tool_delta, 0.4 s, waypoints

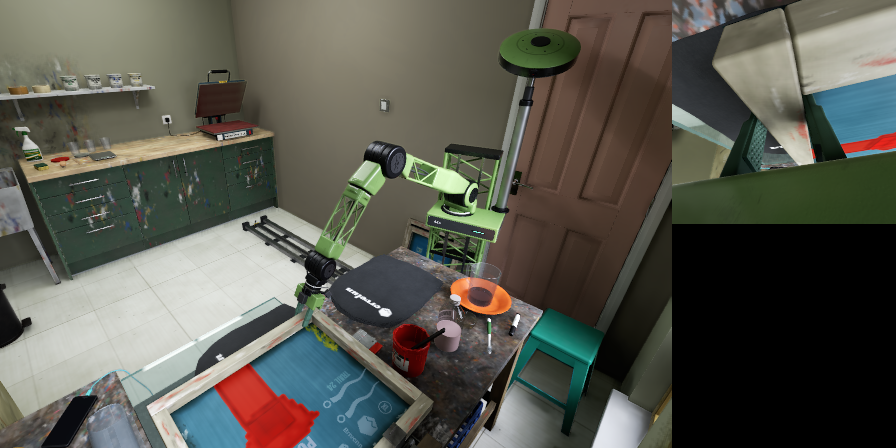R -134 931 989, -32 91 -24, 69 5 -72, 39. Base. Camera 1736, 0 46 89, 100 0 0

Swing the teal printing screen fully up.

R462511415518500492486 B500500500
